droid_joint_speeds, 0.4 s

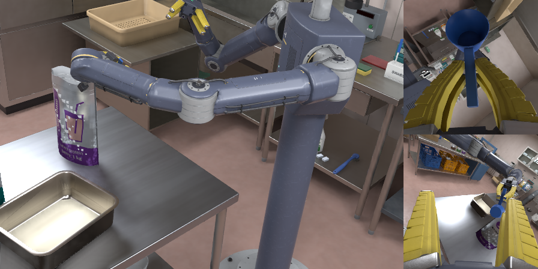R joints 26 39 19 128 -91 102 -77, 410 -252 470, 15 98 -15, 91 -7 41, 110. L joints 88 18 -84 56 -61 100 35, 660 -33 396, -43 -80 -42, 65 -60 47, 14. Camera 713 1539 1163, -18 -82 -54, -98 17 7

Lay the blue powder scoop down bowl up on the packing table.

[0.00, 0.00, 0.00, 0.00, 0.00, 0.00, 0.00, 0.00, 0.22, 0.03, -0.41, 0.37, -0.38, -0.05, 0.58, 1.00]
